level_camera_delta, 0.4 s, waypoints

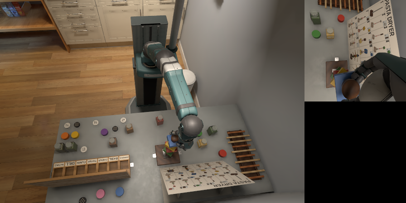R 138 766 251, -47 80 37, 62 60 -51, 48, tips 15 15 124, 20 78 125, 4 79 125. Base. Camera 1115, 3 86 51, 100 -3 0

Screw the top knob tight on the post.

R499501505500392501502t500500500i501504500m500500500 B500500500
